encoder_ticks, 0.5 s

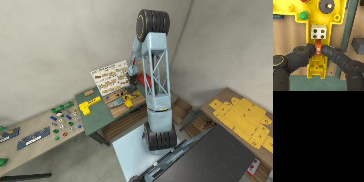R joints 24 37 12 123 -19 20 2, 581 -118 47, 2 1 -100, 100 4 2, 7, tips 0 -17 175, 30 104 173, 0 14 178, -30 106 171. Torso joints 539. Base. Camera 6 164 876, 55 -32 -77, -51 -86 0
2318,2474,2188,3452,1829,2274,2068,7,0,-17,175,30,104,173,0,14,178,-30,106,171,539,0,0,2048

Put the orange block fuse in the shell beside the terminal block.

2318,2474,2188,3452,1829,2275,2068,12,0,-20,175,30,105,172,0,16,177,-30,108,170,539,0,0,2048
